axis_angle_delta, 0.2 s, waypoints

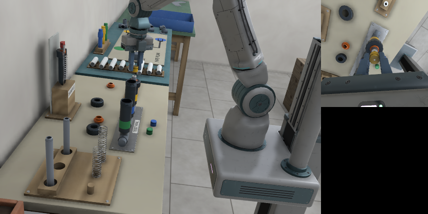R 459 -229 1021, 0 0 -100, -87 -50 0, 22. Camera 389 1003 1469, -3 -90 -44, -99 -2 12

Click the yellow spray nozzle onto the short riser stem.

position: -0.1 0.0 -0.3; rotation: -0.59 -0.70 -0.39 0.1; gripper: 1.2
